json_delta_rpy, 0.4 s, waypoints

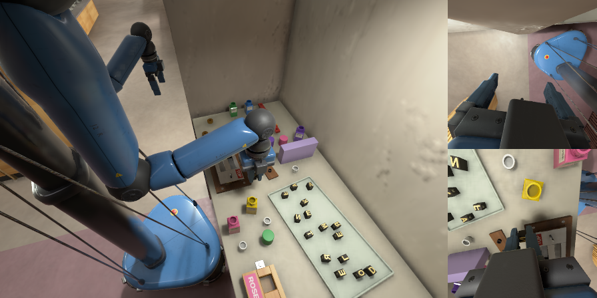R 354 -279 78, 0 -1 -100, -92 38 0, 17. L 299 329 143, 1 1 -100, -56 -83 -1, 94. Base. Camera 91 -536 629, 34 57 -75, 82 -57 -6

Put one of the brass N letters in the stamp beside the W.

{"right": {"position": {"x": 0.0, "y": 108.7, "z": -2.1}, "rotation": {"roll": 0.4, "pitch": -0.3, "yaw": 1.6}, "grip": 0.00}, "left": {"position": {"x": 0.5, "y": -0.3, "z": 0.0}}, "base": {"forward": -0.1, "left": 0.0, "turn_left": 0.0}}
